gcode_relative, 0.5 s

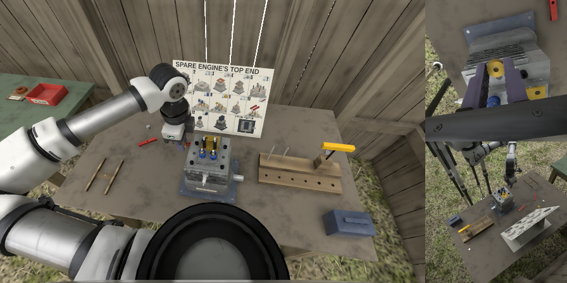R 576 95 224, 0 0 -100, 99 -16 0, 20. Base. Head 0 54. Camera 243 0 695, 59 0 -81, 0 -100 0

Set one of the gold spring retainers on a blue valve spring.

G91 G1 X-21.4 Y-51.7 Z29.1 A0.0 B0.0 C0.0 S0.0
